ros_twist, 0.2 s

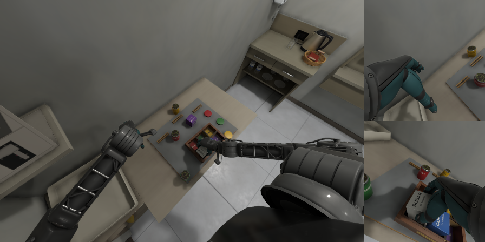R 281 -304 109, -1 9 -100, 100 2 -1, 55, tips 16 11 125, 24 81 125, 7 80 126, -10 42 59. L 517 -49 357, 0 0 -100, -98 18 0, 96, tips 15 12 123, 21 -106 124, 4 -106 125, -13 -107 122. Base. Camera 207 -44 927, 34 -33 -88, -69 -72 0

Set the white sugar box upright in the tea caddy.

right_twist: {linear: {x: 0.000, y: 0.000, z: -0.075}, angular: {x: 0.01, y: -0.01, z: 0.01}}
right_gripper: {position: 0.040}
right_thumb: {thumb_x: 0.000, thumb_y: 0.000, thumb_z: 0.000}
right_index: {index_x: 0.000, index_y: 0.000, index_z: 0.000}
right_middle: {middle_x: 0.000, middle_y: 0.000, middle_z: 0.000}
right_ring: {ring_x: 0.000, ring_y: 0.000, ring_z: 0.000}
left_twist: {linear: {x: 0.000, y: 0.000, z: 0.000}, angular: {x: 0.00, y: 0.00, z: 0.00}}
left_gripper: {position: 0.096}
left_thumb: {thumb_x: 0.000, thumb_y: 0.000, thumb_z: 0.000}
left_index: {index_x: 0.000, index_y: 0.000, index_z: 0.000}
left_middle: {middle_x: 0.000, middle_y: 0.000, middle_z: 0.000}
left_ring: {ring_x: 0.000, ring_y: 0.000, ring_z: 0.000}
cmd_vel: {linear: {x: 0.000, y: 0.000}, angular: {z: 0.00}}
